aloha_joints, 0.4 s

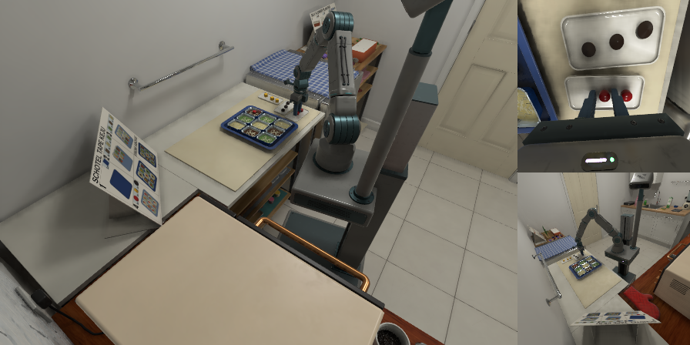R joints 64 38 10 111 -11 33 -33, 325 -395 28, -1 1 -100, -23 -97 -1, 28. Torso joints 498. Base. Camera 26 967 872, 25 -68 -69, -93 -38 3
[1.113, 0.656, 0.170, 1.933, -0.194, 0.580, -0.582, 0.25, 0.498, 0.000, 0.000, 0.000]

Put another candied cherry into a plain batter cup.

[1.111, 0.654, 0.167, 1.935, -0.196, 0.575, -0.579, 0.15, 0.498, 0.000, 0.000, 0.000]
